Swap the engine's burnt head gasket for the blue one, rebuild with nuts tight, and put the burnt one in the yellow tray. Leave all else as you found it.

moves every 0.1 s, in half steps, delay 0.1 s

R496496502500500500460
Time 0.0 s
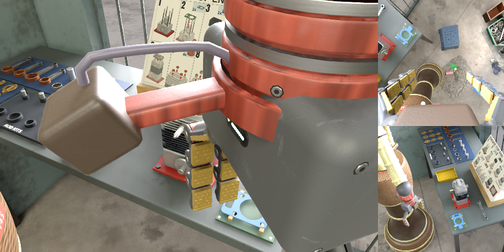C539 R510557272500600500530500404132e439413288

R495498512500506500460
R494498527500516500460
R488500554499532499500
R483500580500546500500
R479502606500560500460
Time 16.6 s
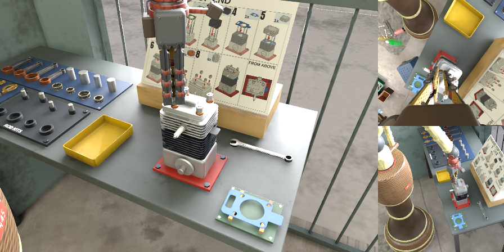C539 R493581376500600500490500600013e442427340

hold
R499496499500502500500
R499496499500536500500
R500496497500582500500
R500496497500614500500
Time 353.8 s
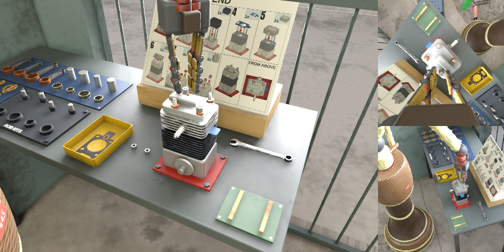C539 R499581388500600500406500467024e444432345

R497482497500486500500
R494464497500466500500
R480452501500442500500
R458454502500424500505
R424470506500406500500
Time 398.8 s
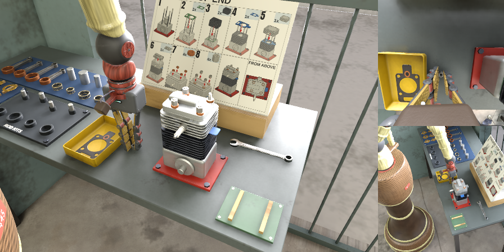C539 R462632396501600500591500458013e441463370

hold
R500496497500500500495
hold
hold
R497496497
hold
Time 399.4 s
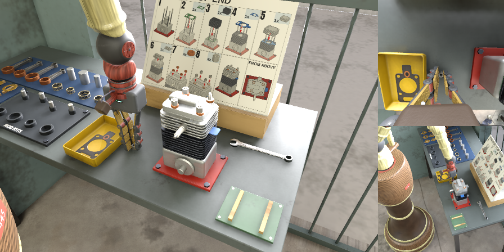C539 R463632396500600500591500458012e441463370

hold
hold
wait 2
R500478497
R500456497
R500424500
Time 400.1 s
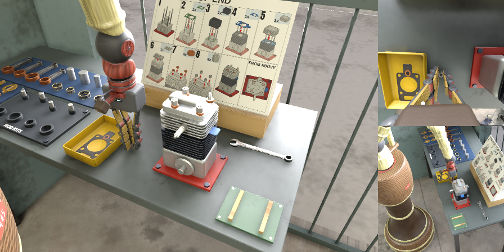C539 R463630396501600500591499458012e441462370

R497404497
R499398499
R498406496499498501500
R500418497499482501500
R500418500499462501500
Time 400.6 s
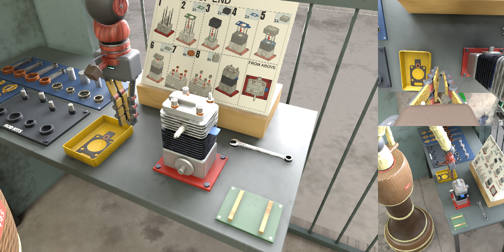C539 R462608396501600500591499459012e435444362

R499404499499440501500
R500384497499424501500
R507374495500414500500
R517382491499412501500
R546410483497410500500
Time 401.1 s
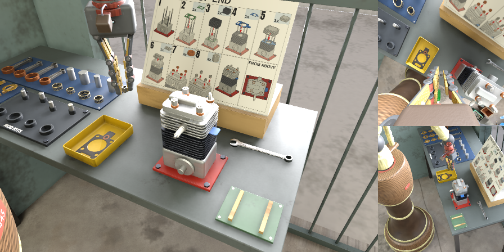C539 R463582396501600501599499517012e427427351

R575442474497410500500
R606472467499410501500
R622490462500410500500
R629496458500410497500
R624496457500412497500
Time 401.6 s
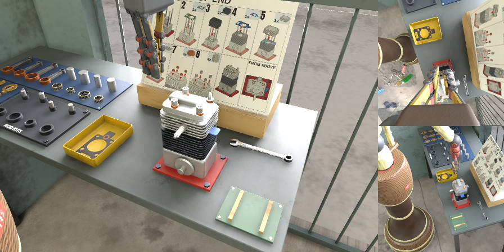C539 R486572389499600500558501581012e433423343

R610494460500422497500
R593498466500432497500
R568506476500450497500
R543516483500468497500
R521524489500484497500
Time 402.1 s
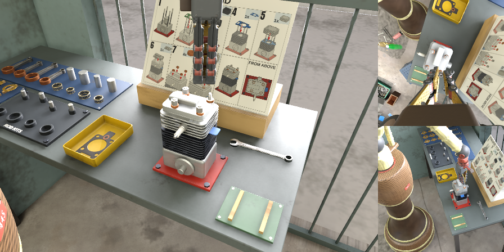C539 R510573381499600500505500600012e447429340

R508524494500492497500
R501514496
hold
hold
hold
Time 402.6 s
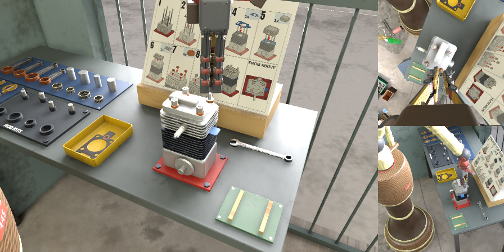C539 R512577381500600500499500600012e450432341

hold
R499498499
hold
hold
hold
hold
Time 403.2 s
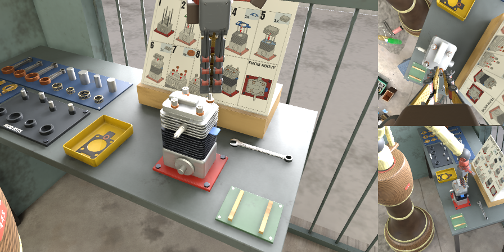C539 R512577381500600500499500600012e450432341

R498498496
R498500496
R498504496
R499508499
R499510499
R499508499
R500504497
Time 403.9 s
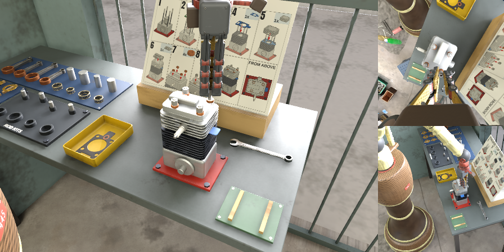C539 R512579381500600500499500600012e451433341

R500500497
R500498497
R500500497
hold
hold
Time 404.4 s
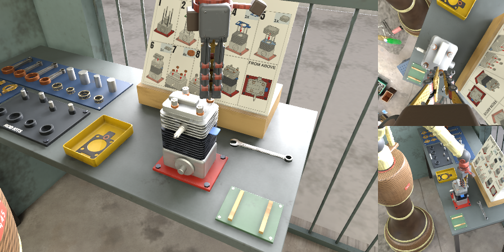C539 R512581381500600500499500600012e451434342

R500496497
hold
hold
R500496497500548500500
R500496497500596500500
R500496497500624500500
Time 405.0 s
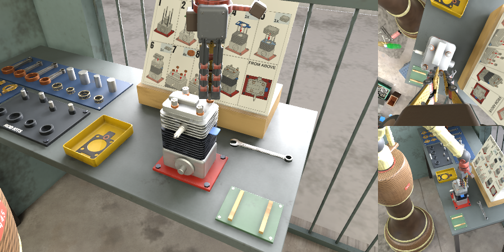C539 R512581381500600500519500598012e451434342

R500496497500626500500
R498496496500626500500
R498496496500626500500
R498496496500626500500
R498496496500626500500
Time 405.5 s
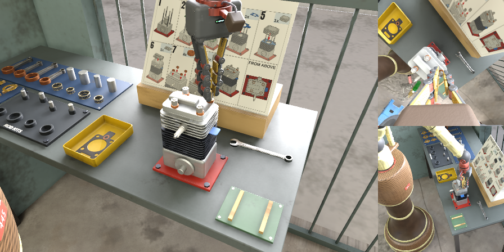C539 R512581381500600500596500529012e451434342

R497496494500626500500
R497496494500626500500
R496496496500626500500
R496496496500624500500
R496496496500624500500
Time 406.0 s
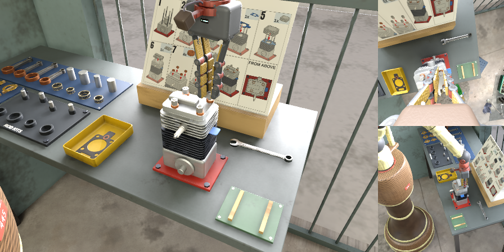C539 R513581381500600500563500422012e451434342

R496496496500626500500
R494496497501626501500
R494496497501626501500
R494496497501626501500
R494496497501626501500
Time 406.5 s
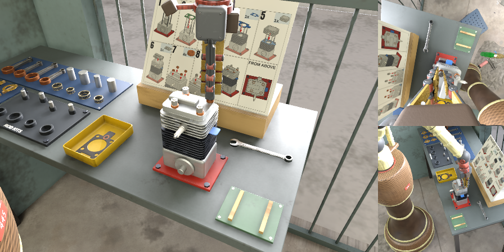C539 R513581381501600500470500404012e451434342

R494496497501624501500
R496496499501624501500
R496496499501626501500
R496496499501626501500
R496496499501626501500
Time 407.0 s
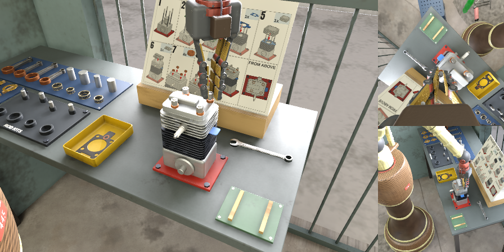C539 R512581380500600500402500481012e451434342

R496496499500618500510
R496494499500578500508
hold
hold
hold
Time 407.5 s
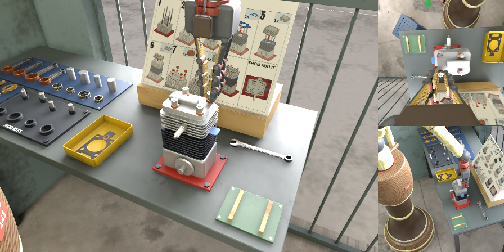C539 R512581381500600500411500546018e451434342

R499498499
R500498497500492500500
R500498497500452500500
R500496497500406500500
R497496497500380500500
